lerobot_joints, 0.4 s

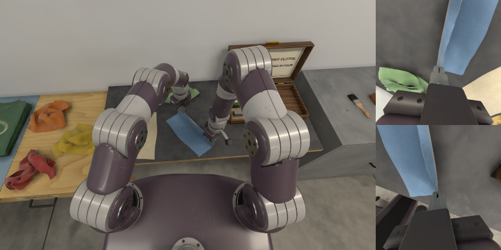R joints -13 39 29 107 -3 5 -26, 375 -118 53, 0 0 -100, 67 -74 0, 2. L joints -18 59 25 53 0 42 -120, 544 34 56, 0 0 -100, -67 74 0, 2. Torso joints 831. Base. Head 0 60. Camera 10 0 830, 49 0 -87, 0 -100 0
{"right_j1.pos": -13.0, "right_j2.pos": 39.4, "right_j3.pos": 28.7, "right_j4.pos": 106.6, "right_j5.pos": -2.7, "right_j6.pos": 5.2, "right_j7.pos": -26.3, "right_grip.pos": 2, "left_j1.pos": -17.8, "left_j2.pos": 58.9, "left_j3.pos": 25.5, "left_j4.pos": 53.1, "left_j5.pos": 0.0, "left_j6.pos": 42.3, "left_j7.pos": -120.0, "left_grip.pos": 2, "t1.pos": 830.9, "forward.pos": 0.0, "left.pos": 0.0, "turn_left.pos": 0.0, "pan.pos": 0.0, "tilt.pos": 60.2}

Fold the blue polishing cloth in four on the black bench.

{"right_j1.pos": -8.7, "right_j2.pos": 45.1, "right_j3.pos": 28.2, "right_j4.pos": 101.3, "right_j5.pos": -3.9, "right_j6.pos": 5.2, "right_j7.pos": -29.3, "right_grip.pos": 0, "left_j1.pos": -19.5, "left_j2.pos": 70.1, "left_j3.pos": 19.7, "left_j4.pos": 43.3, "left_j5.pos": 0.0, "left_j6.pos": 46.4, "left_j7.pos": -118.5, "left_grip.pos": 0, "t1.pos": 831.0, "forward.pos": 0.1, "left.pos": -0.1, "turn_left.pos": 0.0, "pan.pos": 0.0, "tilt.pos": 60.2}
